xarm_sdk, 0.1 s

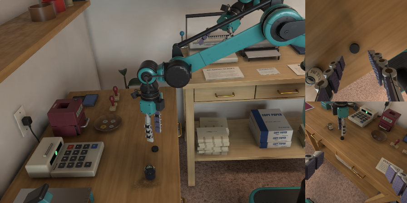R 522 -174 313, 68 47 -56, 54 -84 -6, 116. L 757 107 86, 1 0 -100, -43 -90 0, 50. Camera 661 931 724, 9 -85 -52, -99 -5 -9
right.set_servo_cartesian([522.2, -174.0, 312.7, -174.0, -55.5, 27.8])
right.set_gripper_position(850)
left.set_servo_cartesian([756.5, 106.7, 86.1, -179.9, -0.6, -25.2])
left.set_gripper_position(368)

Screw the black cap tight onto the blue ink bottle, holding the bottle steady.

right.set_servo_cartesian([521.7, -174.0, 312.8, -174.0, -55.6, 27.8])
left.set_servo_cartesian([760.3, 104.9, 79.4, -180.1, -0.1, -25.2])
